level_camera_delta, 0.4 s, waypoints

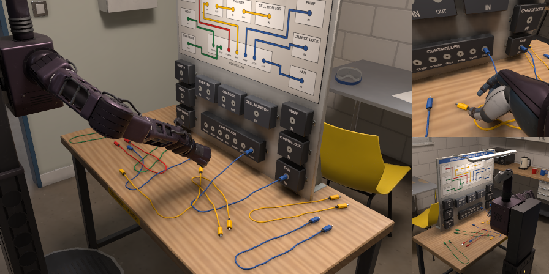R -23 677 1186, -13 76 64, 99 16 1, 15, tips 13 20 105, 13 59 105, 5 36 62, -8 34 56, -18 33 50. Base. Camera 1568, 0 45 89, 100 0 0

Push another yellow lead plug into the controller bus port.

R505539503500501491501t500500500i500500500m500500499r500500500l500500500 B500500500
